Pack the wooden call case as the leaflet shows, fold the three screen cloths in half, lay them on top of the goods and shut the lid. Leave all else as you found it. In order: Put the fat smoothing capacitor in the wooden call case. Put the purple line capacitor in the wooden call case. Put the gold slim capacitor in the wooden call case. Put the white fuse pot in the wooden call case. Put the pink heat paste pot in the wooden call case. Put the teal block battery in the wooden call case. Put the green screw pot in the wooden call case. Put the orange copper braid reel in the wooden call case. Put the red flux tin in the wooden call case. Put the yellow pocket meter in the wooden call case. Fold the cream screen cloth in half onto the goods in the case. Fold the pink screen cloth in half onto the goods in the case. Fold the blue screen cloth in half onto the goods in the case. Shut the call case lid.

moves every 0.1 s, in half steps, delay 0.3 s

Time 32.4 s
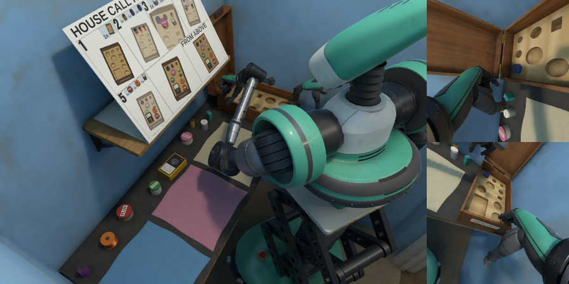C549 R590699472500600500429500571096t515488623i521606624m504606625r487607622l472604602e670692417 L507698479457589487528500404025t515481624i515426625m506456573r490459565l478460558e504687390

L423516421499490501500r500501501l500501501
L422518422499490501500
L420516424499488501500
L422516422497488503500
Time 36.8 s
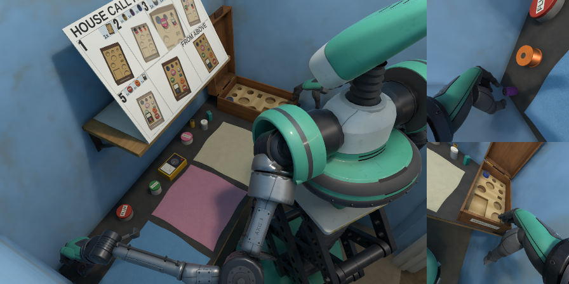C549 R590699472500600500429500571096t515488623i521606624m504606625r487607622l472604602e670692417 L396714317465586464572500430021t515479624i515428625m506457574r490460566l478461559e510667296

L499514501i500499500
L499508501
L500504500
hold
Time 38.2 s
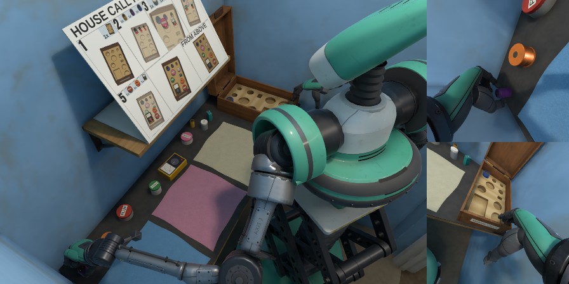C549 R590699472500600500429500571096t515488623i521606624m504606625r487607622l472604602e670692417 L396719317465586464572500430016t515475624i515431625m506457574r490460566l478461559e510669297

Lt500498499i500503499
Lt501491498i501509497m500500498r500499498l501499499
Lt501484496i502515495m500500497r500500497l501500497
Lt502482494i503517494m500500497r500500497l501500497
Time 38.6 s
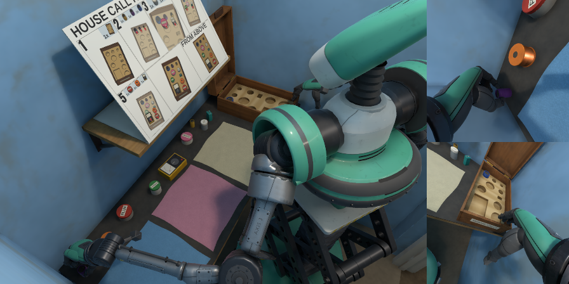C549 R590699472500600500429500571096t515488623i521606624m504606625r487607622l472604602e670692417 L396719317465586464572500430011t515472624i515435626m506457574r490460566l478461559e510669297

Lt502482494i503518494m500500497r500500497l501500497
Lm500500497r500500497
Lt501485496i502515495m500500497r500500497l500500498
Lt500491498i501510497m500500497r500500497l500500498
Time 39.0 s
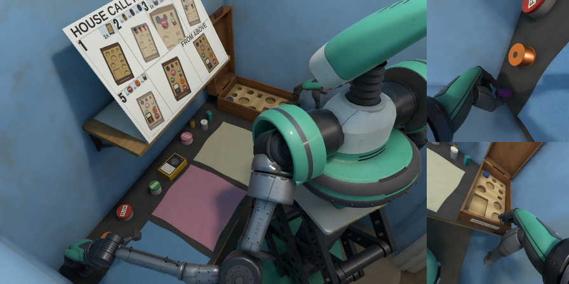C549 R590699472500600500429500571096t515488623i521606624m504606625r487607622l472604602e670692417 L396719317465586464572500430009t515471624i515436625m506456572r490460564l479461558e510669297

Lt500493499i501508498m500500497l500500498
L500488500m500500497r500499498l500499498
L500468500m500500497r500499498
L506446508m500499498l500499499
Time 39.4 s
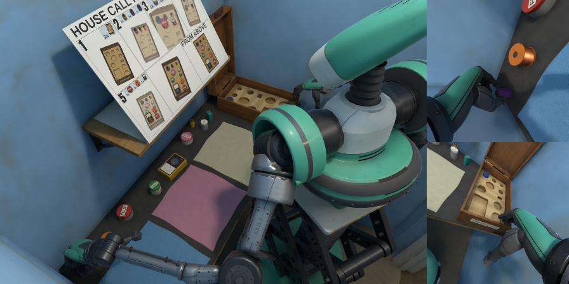C549 R590699472500600500429500571096t515488623i521606624m504606625r487607622l472604602e670692417 L396719317465586464572500430009t515471624i515436625m507456568r490460560l479461554e510669297

L517432526500502500500
L534442549500504500500m500499499r499499499l500499499
L548468575500506500500t500491498i501509498
L559490590500508500500t501489497i502511497r500499499l500499499
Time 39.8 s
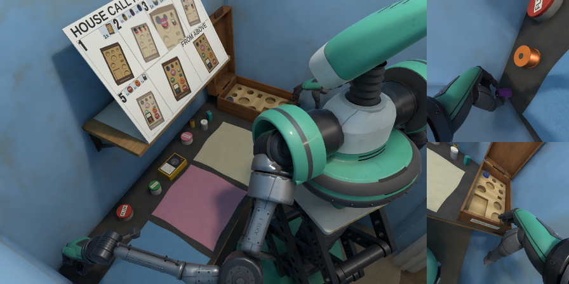C549 R590699472500600500429500571096t515488623i521606624m504606625r487607622l472604602e670692417 L396713318465586464572500430010t515471625i515436625m507456564r490459557l479460552e511667296

L564498597501510499500t500491497i501509497r500498499
L564498597501510499500t501489497i502511497
L564498597500508500500t501487496i502513496
L564498597499508499500t501485496i502514496
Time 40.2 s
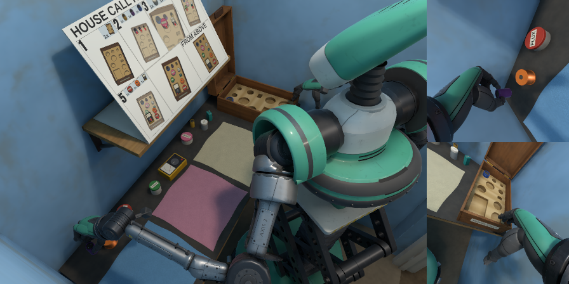C549 R590699472500600500429500571096t515488623i521606624m504606625r487607622l472604602e670692417 L406705332463586465569500427010t515471624i515436625m507455563r490458556l478459551e515668295

L564498597499508499500t501483495i502516495
L562498598501508499500t502482494i503518494
L562498598501510499500
L562498598501510499500e474510517
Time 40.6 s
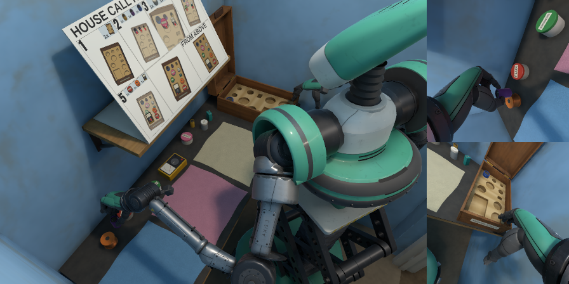C549 R590699472500600500429500571096t515488623i521606624m504606625r487607622l472604602e670692417 L419705352461586468564500423010t515471624i516437625m507455563r490457556l478458551e517671297

L562498596500510500500t501488497i501513496
L561500597500510500500t501490498i501511497
L560500599500512500500t501488497i501513496
L560500599501512499500t501486496i502514496
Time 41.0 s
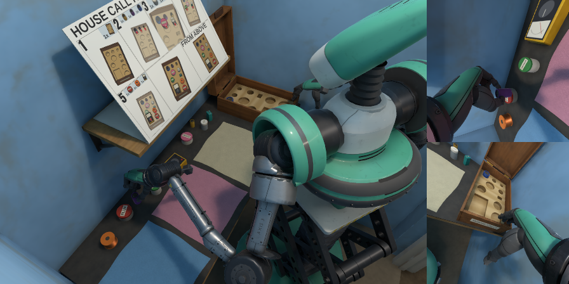C549 R590699472500600500429500571096t515488623i521606624m504606625r487607622l472604602e670692417 L432705373459586470559500419009t515470624i516436625m507455563r490457556l478458551e514675300

L560498599501512499500t501487496i502513496
L561498600501512499500t501492498i501508498
L561498600500512500500i501509498
L560500599500512500500
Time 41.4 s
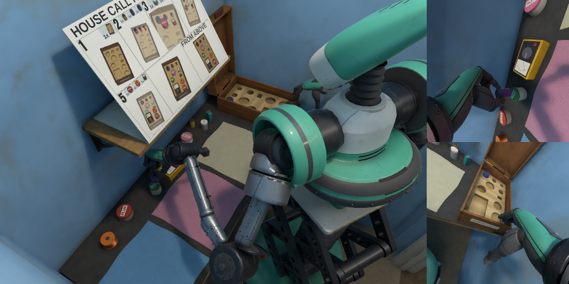C549 R590699472500600500429500571096t515488623i521606624m504606625r487607622l472604602e670692417 L444705394457586474552500415010t515471624i515436625m507455563r490457556l478458551e505678307

L562500598501512499500t501490497i502511496
L564498597501512499500t501488497i502513496
L568494595501512499500t501486496i502515495
L571488592501514499500t501484495i502516495
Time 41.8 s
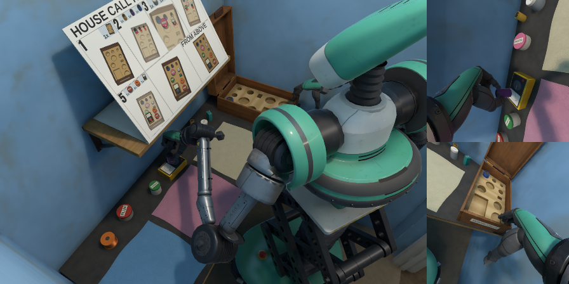C549 R590699472500600500429500571096t515488623i521606624m504606625r487607622l472604602e670692417 L455704412455586476546500411010t515471624i515436626m507455563r490457556l478458551e494681321

L573484589501514499500t501485496i502514496
L576482586501514499500t501487497i502512497
L580480585501514499500t500493498i501508498
L580478582500516500500
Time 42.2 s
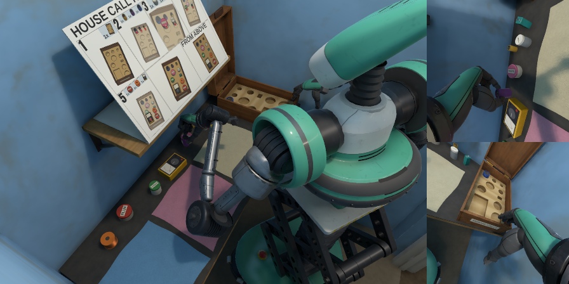C549 R590699472500600500429500571096t515488623i521606624m504606625r487607622l472604602e670692417 L470703434453586481538500407010t515471624i515437625m507455563r490457556l478458551e490687341

L580478582500516500500
L580480582501514499500
L577480582501514499500
L572482588501514499500
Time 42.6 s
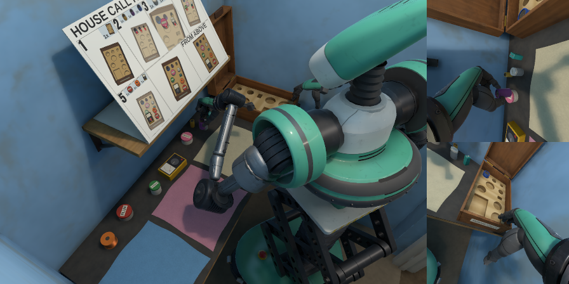C549 R590699472500600500429500571096t515488623i521606624m504606625r487607622l472604602e670692417 L486699452451586486528500404010t515471624i515436626m507455563r490457556l478458551e494691362

L565486593501512499500t501490498i502510497
L558490600501510499500t501488497i502512496e526468585
L550494603501508499500t500486497i502514496e505448585
L542498607503508500500t501484495i502515495e505442582
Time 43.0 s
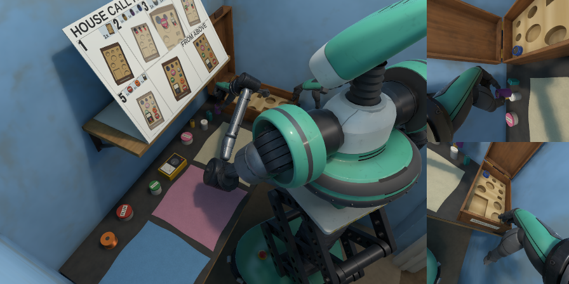C549 R590699472500600500429500571096t515488623i521606624m504606625r487607622l472604602e670692417 L502695470450586490518500402010t515471624i515436625m507455563r490457556l478458551e501690381

L537500608504506498500t501483495i503517495e527448575
L537512603503506497500t502482494i503518494
L534530594503506497500
L524552567
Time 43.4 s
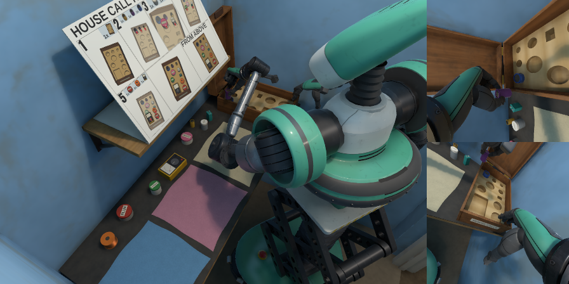C549 R590699472500600500429500571096t515488623i521606624m504606625r487607622l472604602e670692417 L512694492450586493512500401009t515470624i515436625m507455563r490457556l478458551e505681400

L510564533
L500560508
L497544497
L497522497t501486496i503516495
